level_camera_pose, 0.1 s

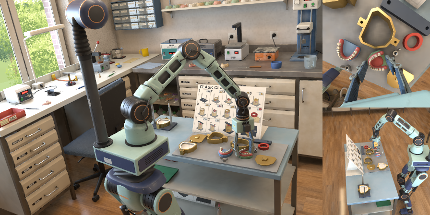R 315 853 1464, -1 100 0, 97 1 23, 64. Base. Camera 893, -5 36 93, 99 13 0
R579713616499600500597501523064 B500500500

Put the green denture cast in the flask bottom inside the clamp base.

R579712616499600500597501523055
